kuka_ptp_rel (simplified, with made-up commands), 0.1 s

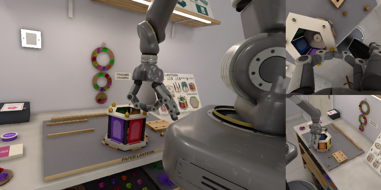R joints -22 8 -40 138 -5 44 127, 380 -100 162, -3 -2 -100, -95 -32 4, 0, tips 0 -10 155, 30 112 167, 0 8 160, -30 112 166. Torso joints 768. Base. Camera 38 386 351, 58 -78 -21, -78 -61 10

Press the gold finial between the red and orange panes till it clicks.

PTP_REL {A1 -0.25, A2 -0.57, A3 -0.17, A4 -0.06, A5 -0.78, A6 0.55, A7 0.43}
SET_thumb({thumb_x 0.0, thumb_y -1.9, thumb_z 0.0})
SET_index({index_x 0.0, index_y 2.8, index_z -1.3})
SET_middle({middle_x 0.0, middle_y 2.0, middle_z 0.0})
SET_ring({ring_x 0.0, ring_y 2.2, ring_z -1.4})
